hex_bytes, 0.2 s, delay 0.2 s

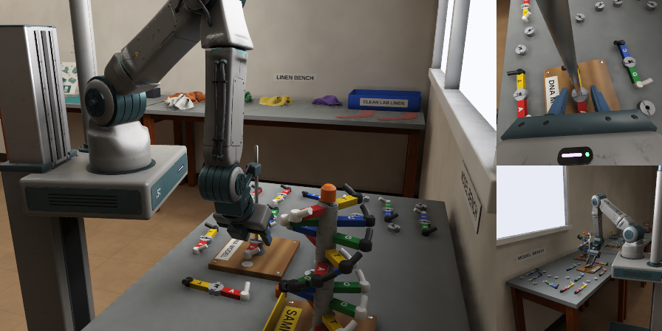R 16 425 891, 29 76 58, 90 -1 -44, 43. Base. Camera 1253, 0 28 96, 100 1 0

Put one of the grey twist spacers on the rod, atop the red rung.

81881E6A48147FA7FF9AD800800800
